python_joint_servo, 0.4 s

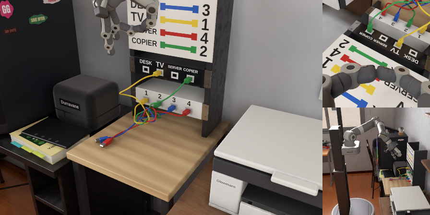R joints -40 73 -89 129 -42 -73 -7, 589 -256 335, 59 -29 -75, -12 89 -44, 0, tips 0 -11 157, 30 111 168, 0 9 160, -30 110 168. Torso joints 913. Camera -58 -725 495, 76 49 -44, 54 -84 0
arm.servo_j([-0.703, 1.271, -1.552, 2.252, -0.728, -1.282, -0.117])
arm.gripper.move(0.000)
arm.move_thumb(0.000, -0.011, 0.157)
arm.move_index(0.030, 0.111, 0.168)
arm.move_middle(0.000, 0.009, 0.160)
arm.move_ring(-0.030, 0.110, 0.168)
torso.move(0.913)

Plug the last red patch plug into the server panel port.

arm.servo_j([-0.557, 1.181, -1.516, 2.220, -0.802, -1.550, -0.261])
arm.gripper.move(0.021)
arm.move_thumb(0.000, -0.024, 0.157)
arm.move_index(0.030, 0.123, 0.159)
arm.move_middle(0.000, 0.021, 0.160)
arm.move_ring(-0.030, 0.124, 0.157)
